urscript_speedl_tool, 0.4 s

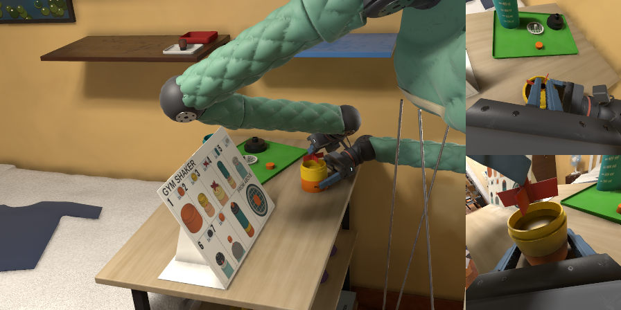R 191 861 1659, -88 29 -38, -39 0 92, 85. L 189 753 1654, -38 68 62, 85 0 52, 11. Base. Camera 889, -4 41 91, 100 9 0

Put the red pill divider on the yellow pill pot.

speedl(in_tool([0.000, 0.000, 0.000, 0.00, 0.00, 0.00]), a=5) # right
rq_move(82) # right
speedl(in_tool([-0.053, 0.002, 0.050, 0.00, 0.00, 0.00]), a=5) # left
rq_move(254) # left
set_base([0.000, 0.000, 0.000])
